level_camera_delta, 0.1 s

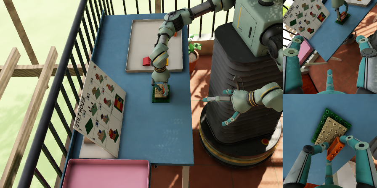R -3 1268 1124, 2 100 0, 100 -2 -7, 46, tips 0 -12 147, 37 17 148, -37 17 148. L 233 1053 821, -68 64 36, 49 2 87, 142, tips 0 82 147, 71 -41 147, -71 -41 147. Base. Camera 1332, -7 76 65, 100 9 0

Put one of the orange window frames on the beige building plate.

R500506500500500500485i483498497m517497497 L500500500 B500500500
